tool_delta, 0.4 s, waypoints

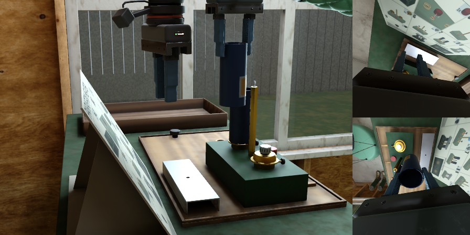R 118 73 856, 0 100 0, -89 0 -46, 55. L -19 137 721, 0 100 0, -44 0 90, 29. Camera 388, 0 24 97, 100 1 0

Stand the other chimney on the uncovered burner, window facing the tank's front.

R548472539499501441495 L500501500
